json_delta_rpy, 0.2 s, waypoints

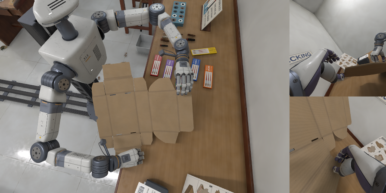R 535 -372 823, 19 15 -97, 75 62 24, 19, tips 14 30 125, 21 63 125, 4 64 125, -12 64 122, -27 66 109. L 634 -45 1056, 24 -72 -65, -20 62 -76, 53, tips 15 -16 125, 21 -82 125, 4 -86 125, -12 -85 122, -27 -87 109. Base. Camera 624 -395 1676, -18 38 -90, 93 37 -3

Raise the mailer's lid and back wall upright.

{"right": {"position": {"x": 0.2, "y": -0.5, "z": -12.1}, "rotation": {"roll": 0.2, "pitch": 0.2, "yaw": 0.2}, "grip": 0.31, "thumb": {"thumb_x": -3.7, "thumb_y": -10.9, "thumb_z": 0.8}, "index": {"index_x": 0.0, "index_y": -0.3, "index_z": 0.0}, "middle": {"middle_x": 0.0, "middle_y": 0.4, "middle_z": 0.0}, "ring": {"ring_x": 0.0, "ring_y": -0.1, "ring_z": 0.0}, "little": {"little_x": 0.0, "little_y": -0.2, "little_z": 0.0}}, "left": {"position": {"x": 1.0, "y": 17.9, "z": -28.4}, "rotation": {"roll": -2.9, "pitch": -0.5, "yaw": 4.5}, "grip": 0.59, "thumb": {"thumb_x": 0.0, "thumb_y": 8.0, "thumb_z": 0.0}, "index": {"index_x": 0.0, "index_y": -3.0, "index_z": 0.0}, "middle": {"middle_x": 0.0, "middle_y": 0.9, "middle_z": 0.5}, "ring": {"ring_x": 0.0, "ring_y": 0.2, "ring_z": 0.0}, "little": {"little_x": 0.0, "little_y": -1.0, "little_z": 0.0}}, "base": {"forward": 0.1, "left": 0.0, "turn_left": 0.0}}
